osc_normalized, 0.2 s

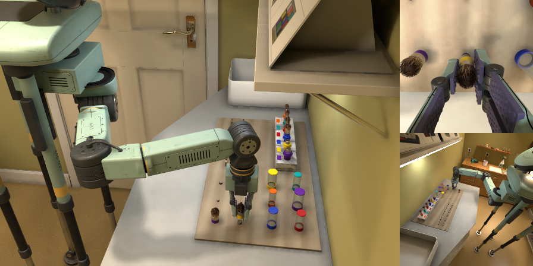R 699 -229 58, 0 0 -100, 100 2 0, 19. Base. Camera 735 -1012 868, -15 81 -57, 99 16 -3

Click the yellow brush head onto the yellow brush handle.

[0.037, 0.098, 0.212, 0.000, 0.000, 0.000, 0.83, 0.000, 0.000, 0.000]
